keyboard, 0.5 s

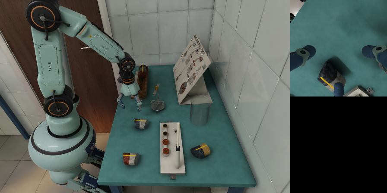R -124 633 757, -1 100 1, 98 0 18, 81, tips 0 -48 147, 42 25 146, -41 24 147. Base. Camera 1545, -6 61 79, 100 9 0

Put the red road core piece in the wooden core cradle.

> f1 s124 q18 x1
